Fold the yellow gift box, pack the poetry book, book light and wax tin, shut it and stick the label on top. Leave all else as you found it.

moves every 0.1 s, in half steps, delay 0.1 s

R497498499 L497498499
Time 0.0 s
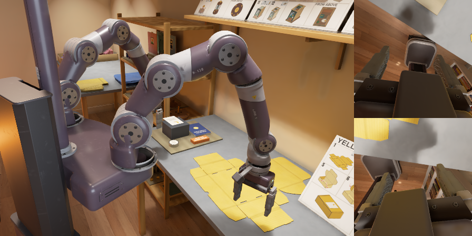C524 R561655424500600500575501434094e530535422 L473650558499600500575500433094e443537527

R497504499 L497504499
R498516501e501518502 L498518501e501520502
R498528501e498532501 L498530501e500532500
R498528501e496532502 L497528499e497532499
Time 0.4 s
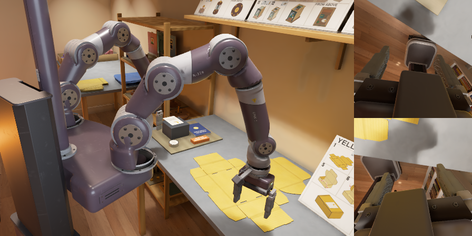C524 R561658424499600500575501434094e531537422 L473653558499600500575500433094e443539527

R497516499e498520501 L497516499e497520499
hold
hold
hold
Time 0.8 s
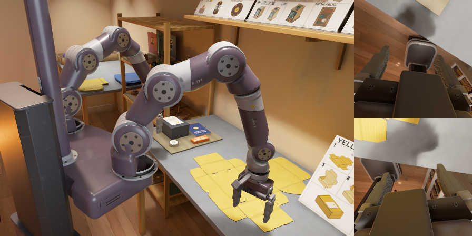C524 R561662424499600500575501434094e530541422 L473656558499600500575500433094e443544527

hold
L498500501
R480496519500500500460 L505498496500500500491
R451494555500500500460 L518498491
R430490578500500500460 L527498487
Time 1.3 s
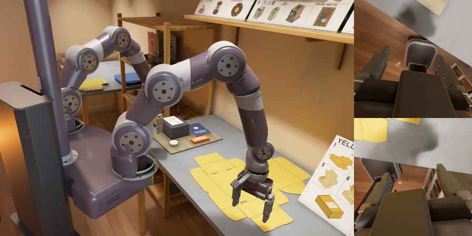C524 R560662426499600500575501433093e530541423 L473656557499600500575500433085e443544527

R423490586502500499460 L530496483
R422490584502498499460 L530496483
R424490583502498499476 L530496483
R424492583 L530496483
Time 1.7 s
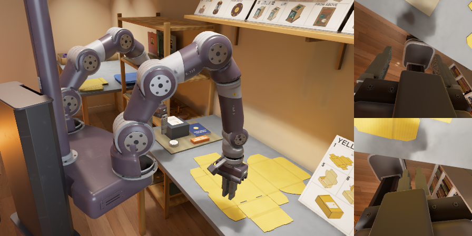C524 R545660444500600500575500434013e522536436 L480656554499600500575501433085e447545524

R424492583 L532496483501500497500
R422490584 L532496483
R423490586 L530498483
R423490586 L530498483
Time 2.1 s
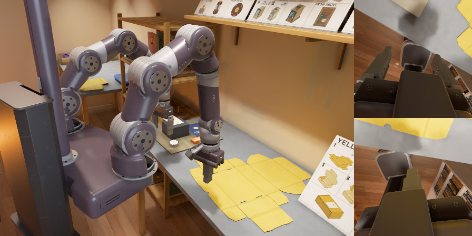C524 R528658462501600500575499434000e511534449 L487655550500600500575500434085e450546522

R425490585 L530496483
R424492583 L532496483
R422492584 L532496483
R425490585 L529496482
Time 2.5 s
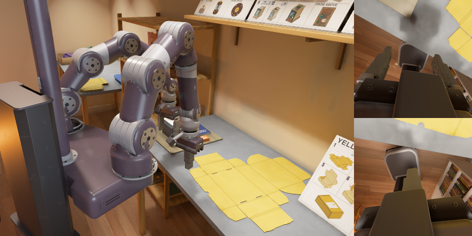C524 R512656480501600499575499434000e499533461 L494655547500600500575500434085e454548519

R425490585 L530496483
R440492564 L523498486
R469496530 L510498494
L503498497499498498500
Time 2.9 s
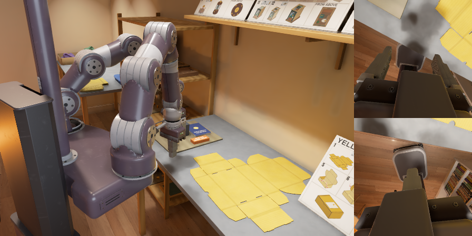C524 R497655497501600499575499434000e488534468 L501655544500600500575500434085e457550517

R500498500
hold
hold
L497498499
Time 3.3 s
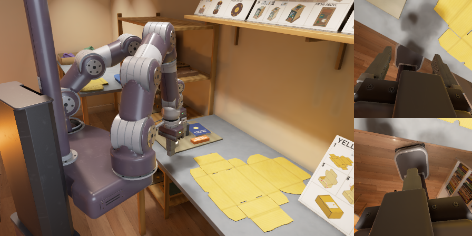C524 R496655498500600500575500434000e487534469 L501655543500600500575500434085e457550517

R497498499 L497496497
hold
hold
hold
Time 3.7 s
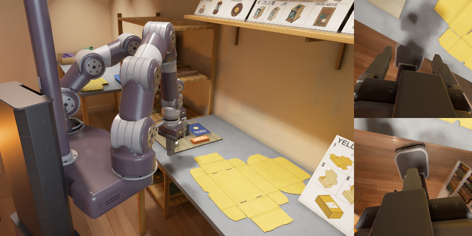C524 R496655498500600500575500434000e487534469 L501655543500600500575500434085e457549517

B501499496
B506498485
B511495470
L503500501 B516493455
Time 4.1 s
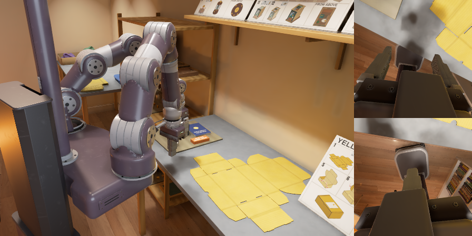C524 R499654496500600500573500432000e489534468 L505654542501600500573499432085e460549517

B521491443
B524489436
B524488432
B524488432
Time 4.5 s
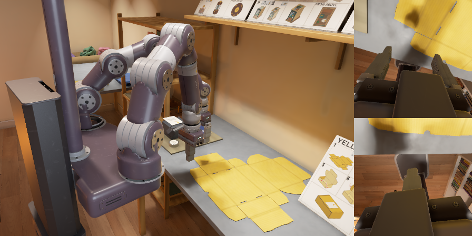C524 R518655487500600500560500420000e501534461 L532655530500600500560500420085e481549514

B522489438
B519491447
B515493458
B510496473
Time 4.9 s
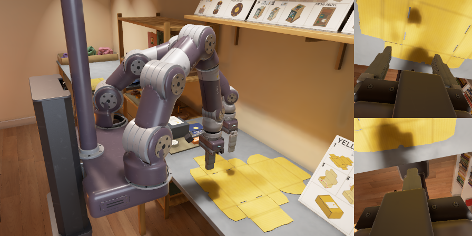C524 R534655473500600500544500410000e514534450 L556655513500600500545500410085e503549506

B504499489
hold
hold
hold
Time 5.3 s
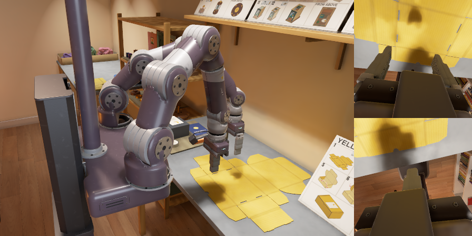C524 R537655470500600500541500409000e517534447 L560654510500600500542500409085e509549504

hold
hold
hold
hold
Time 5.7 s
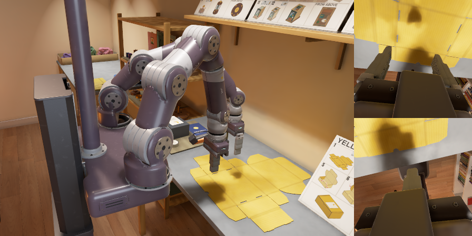C524 R537655470500600500541500409000e517534447 L560655510500600500542500409085e509549504

R505522507499466498540 L520522496495534489504
R515548515498430496540 L544546491493568477500
R521558520498418496540 L555556491491580473500
R520556518498418496540 L555554491490582471500
